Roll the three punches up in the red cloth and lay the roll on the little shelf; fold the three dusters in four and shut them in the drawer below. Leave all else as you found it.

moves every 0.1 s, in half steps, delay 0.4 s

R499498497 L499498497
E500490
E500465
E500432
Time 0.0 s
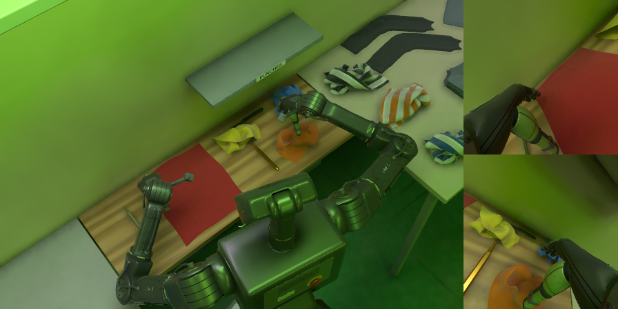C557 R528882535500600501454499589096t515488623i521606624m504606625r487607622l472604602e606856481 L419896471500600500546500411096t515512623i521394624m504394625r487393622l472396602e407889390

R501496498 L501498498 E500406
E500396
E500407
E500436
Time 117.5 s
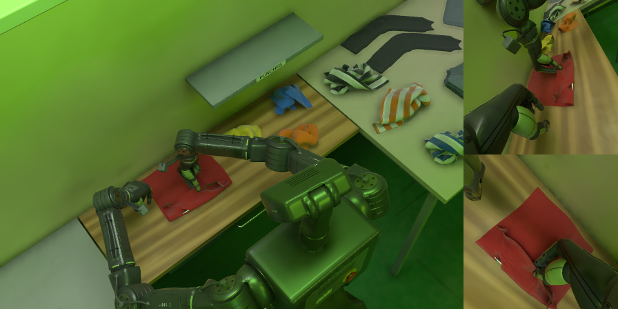C557 R448903484540581457445559559000t516540625i525549625m508549626r490543556l478542551e518845474 L408889456504600497465499406011t515472624i515434625m507456574r490459566l479461560e416857366

L501498487
hold
L501498498
hold
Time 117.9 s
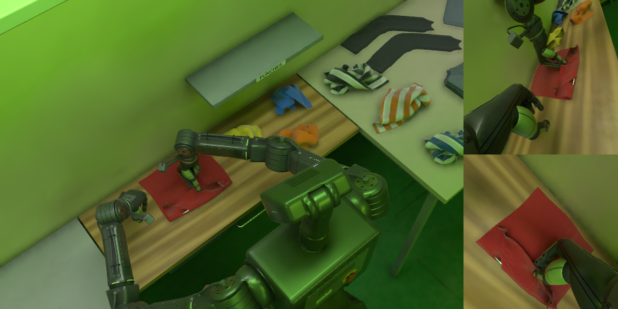C557 R448903484540581457445558559000t516540625i525549625m508549626r490543556l478542551e518845474 L407888449500600500478500402011t515472624i515434625m507456574r490459566l479461560e416858356

hold
hold
hold
hold
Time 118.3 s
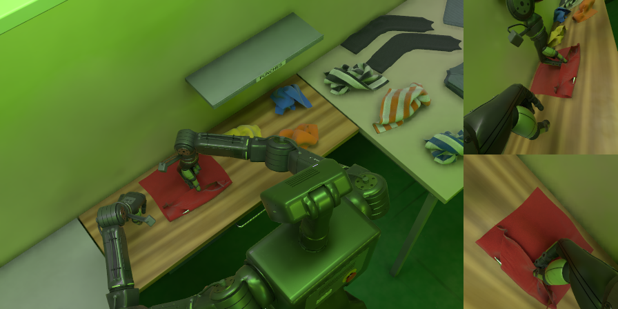C557 R448903484540581457445558559000t516540625i525549625m508549626r490543556l478542551e518845474 L407888449500600500479500402011t515472624i515434625m507456574r490459566l479461560e416858355

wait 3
Rt501524490i496489495m497489494
R502496501t500514494i498496498m498496496r500499502l501499502
Rt499500498i500508501m499506499r500498506l501498505
Rt499493499i499509500m499510499l501498507
Rt499491500i500510500m499510500r500499504l500499506
Ri499506499r500500502
Rt500498500i499503500m500502500r500500502l500500502
Ri499500500r500500502
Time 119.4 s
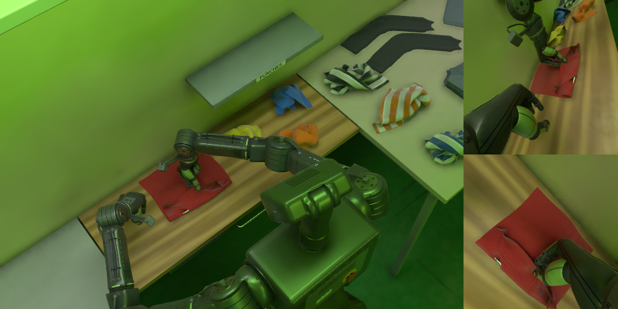C557 R448902484540581457445558559000t516541624i525553626m507553625r490541560l479540554e517845474 L407888449500600500479500402011t515472624i515434625m507456574r490459566l479461560e416858355

Rr500500502
R503496499e495488502
Rr500499501e495484504
R503496502r500499501
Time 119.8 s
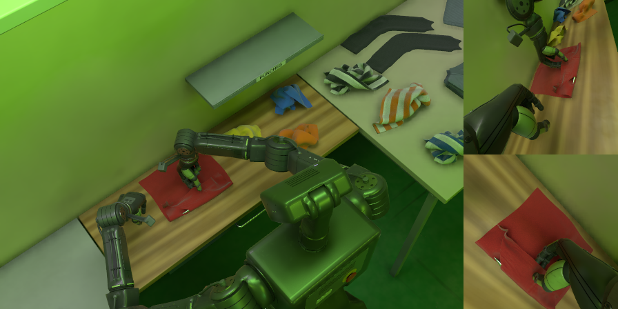C557 R448902484540581457445558559013t515533624i524561625m507561625r490541564l479539559e517845474 L407888449500600500479500402011t515472624i515434625m507456574r490459566l479461560e416858355

R503496502
hold
hold
hold
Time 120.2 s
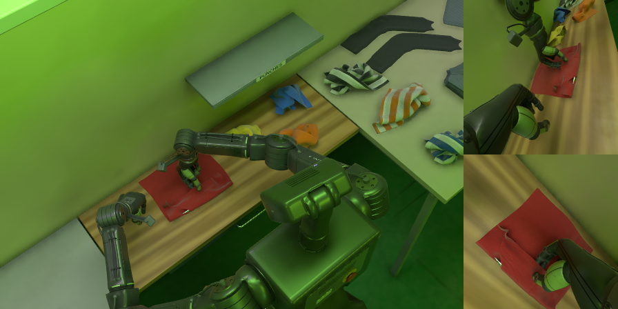C557 R448902484540581457445559559012t515533624i523560625m507561625r490540566l479539560e517843475 L407888449500600500479500402011t515472624i515434625m507456574r490459566l479461560e416858355

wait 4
R497496510504500505500e493488501
R488494521509500508500e496480503
R488490521515502513500e510488515
R493484512520502518500
R501472503522502522500
